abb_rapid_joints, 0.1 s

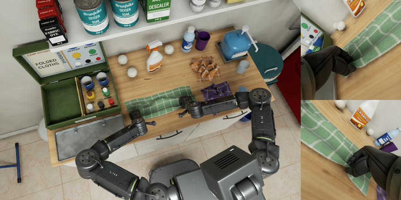R joints 77 37 -107 114 30 -71 94, 490 -89 913, 2 0 -100, 100 1 2, 7, tips 14 28 104, 17 45 103, 3 50 105, -10 44 102, -23 45 92. L joints 78 53 -108 118 28 -62 88, 487 184 913, 2 0 -100, -100 -1 -2, 5, tips 13 -32 104, 18 -51 105, 3 -48 104, -11 -45 102, -23 -47 92. Torso joints 791. Base. Camera 138 225 2077, 35 -11 -93, -29 -96 1
T_ROB_R: MoveAbsJ [77.3,36.7,-106.7,114.1,29.9,-71.3,94.2], vmax, fine, tool0;
T_ROB_R: g_MoveTo 7.2;
T_ROB_R: Set_thumb [13.5,27.6,104.1];
T_ROB_R: Set_index [17.1,44.8,103.4];
T_ROB_R: Set_middle [3.3,49.9,104.7];
T_ROB_R: Set_ring [-10.3,43.7,102.1];
T_ROB_R: Set_little [-23.5,45.3,91.7];
T_ROB_L: MoveAbsJ [78.0,53.3,-108.1,118.5,28.3,-62.3,88.1], vmax, fine, tool0;
T_ROB_L: g_MoveTo 5.0;
T_ROB_L: Set_thumb [13.2,-31.9,103.8];
T_ROB_L: Set_index [17.6,-51.4,105.0];
T_ROB_L: Set_middle [3.0,-47.6,103.8];
T_ROB_L: Set_ring [-10.7,-45.4,102.4];
T_ROB_L: Set_little [-23.3,-47.1,91.5];
Set_torso [790.7];
Set_base [0.0,0.0,0.0];

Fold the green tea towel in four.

T_ROB_R: MoveAbsJ [76.9,36.6,-106.8,113.5,29.9,-70.7,94.2], vmax, fine, tool0;
T_ROB_R: g_MoveTo 0.4;
T_ROB_R: Set_thumb [14.1,37.7,101.1];
T_ROB_R: Set_index [17.0,43.5,102.9];
T_ROB_R: Set_middle [3.3,45.8,103.7];
T_ROB_R: Set_ring [-10.4,44.2,102.5];
T_ROB_R: Set_little [-23.0,45.2,91.7];
T_ROB_L: MoveAbsJ [77.8,53.0,-108.3,117.8,28.5,-62.1,87.9], vmax, fine, tool0;
T_ROB_L: g_MoveTo 0.2;
T_ROB_L: Set_thumb [13.5,-40.4,101.1];
T_ROB_L: Set_index [17.6,-46.3,104.0];
T_ROB_L: Set_middle [3.0,-47.4,103.7];
T_ROB_L: Set_ring [-9.9,-45.9,102.3];
T_ROB_L: Set_little [-23.3,-46.1,91.5];
Set_base [0.1,0.2,0.0];
